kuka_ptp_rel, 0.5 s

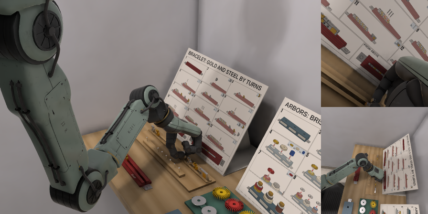R joints -36 7 103 -29 -84 33, 543 228 18, 0 -15 -99, 100 -6 1, 0, tips 22 45 128, 25 66 130, 8 53 86, -14 48 77. Torso joints 650. Camera -12 -724 756, 39 80 -45, 89 -45 -2

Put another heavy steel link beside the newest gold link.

PTP_REL {A1 -7.40, A2 -2.46, A3 8.70, A4 -3.50, A5 -9.35, A6 2.11}
SET_thumb({thumb_x 0.2, thumb_y 1.2, thumb_z 1.1})
SET_index({index_x 0.3, index_y -1.0, index_z 0.3})
SET_middle({middle_x 0.1, middle_y 0.2, middle_z -6.7})
SET_ring({ring_x 0.0, ring_y 1.1, ring_z -4.9})
